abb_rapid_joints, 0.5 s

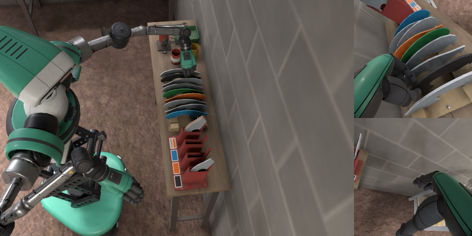R joints 32 108 9 126 99 -84 48, 369 -332 1248, 0 0 -100, 98 -21 0, 96, tips 15 -12 123, 21 106 124, 4 106 125, -13 107 122, -28 104 102. L joints 84 48 -100 31 140 -78 -108, 561 444 904, 9 3 -100, -19 98 1, 5, tips 15 -32 124, 16 -61 125, 6 -43 74, -10 -41 66, -21 -39 59. Torso joints 301. Base. Camera 524 -739 2384, 0 52 -85, 100 5 4
T_ROB_R: MoveAbsJ [32.2,108.0,9.0,125.7,99.0,-84.3,47.5], vmax, fine, tool0;
T_ROB_R: g_MoveTo 96.0;
T_ROB_R: Set_thumb [15.0,-12.0,123.1];
T_ROB_R: Set_index [21.1,105.6,124.2];
T_ROB_R: Set_middle [3.9,106.3,125.3];
T_ROB_R: Set_ring [-12.5,106.7,121.6];
T_ROB_R: Set_little [-28.2,104.4,102.2];
T_ROB_L: MoveAbsJ [83.9,48.0,-100.2,31.0,139.7,-77.8,-108.1], vmax, fine, tool0;
T_ROB_L: g_MoveTo 4.9;
T_ROB_L: Set_thumb [14.6,-32.3,124.5];
T_ROB_L: Set_index [15.7,-61.2,125.4];
T_ROB_L: Set_middle [6.4,-43.2,74.3];
T_ROB_L: Set_ring [-10.0,-40.5,65.8];
T_ROB_L: Set_little [-21.0,-38.8,59.3];
Set_torso [300.9];
Set_base [0.0,0.0,0.0];

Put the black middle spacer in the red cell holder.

T_ROB_R: MoveAbsJ [32.2,108.0,9.0,125.7,99.0,-84.4,47.6], vmax, fine, tool0;
T_ROB_L: MoveAbsJ [83.1,47.5,-99.8,30.2,139.7,-77.6,-108.7], vmax, fine, tool0;
T_ROB_L: g_MoveTo 2.6;
T_ROB_L: Set_thumb [14.6,-35.3,124.5];
T_ROB_L: Set_index [15.7,-59.2,125.4];
T_ROB_L: Set_middle [6.4,-43.5,73.8];
T_ROB_L: Set_little [-21.1,-38.9,58.6];
